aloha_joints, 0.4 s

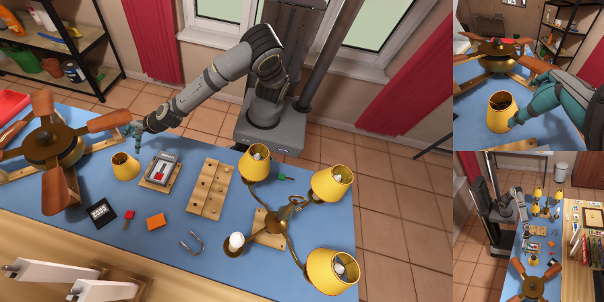R joints 14 31 -37 110 113 -15 -24, 371 -429 895, 49 -31 -81, -54 -84 0, 55, tips 13 -6 105, 13 85 105, 5 37 62. Torso joints 498. Base. Camera 704 -23 1511, -54 -10 -83, -27 96 6
[0.240, 0.537, -0.651, 1.927, 1.974, -0.265, -0.427, 0.68, 0.013, -0.006, 0.105, 0.013, 0.085, 0.105, 0.005, 0.037, 0.062, 0.498, 0.000, 0.000, 0.000]

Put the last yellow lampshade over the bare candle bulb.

[0.248, 0.631, -0.647, 1.869, 1.978, -0.252, -0.361, 0.68, 0.013, -0.007, 0.105, 0.013, 0.085, 0.106, 0.006, 0.037, 0.062, 0.498, 0.000, 0.000, 0.000]
